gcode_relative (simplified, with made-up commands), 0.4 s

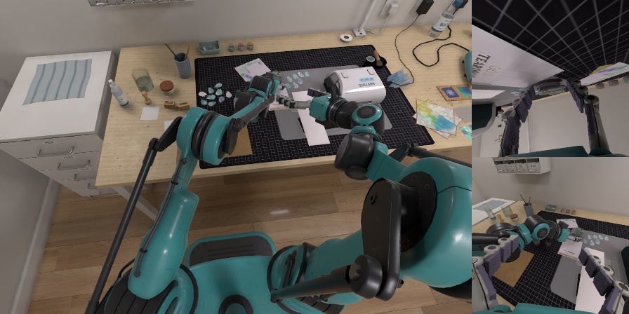R 539 -252 972, 82 40 -42, 32 -92 -24, 116. L 795 -266 774, 68 -40 -62, 50 86 0, 68. Camera 39 -10 1513, 48 -6 -88, -12 -99 0

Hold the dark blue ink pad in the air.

T1 G91 G1 X13.9 Y-14.2 Z-0.8 A-0.8 B1.2 C0.5 S74.6
T2 G91 G1 X0.4 Y-0.3 Z-0.2 A-0.1 B0.1 C-0.1 S43.0
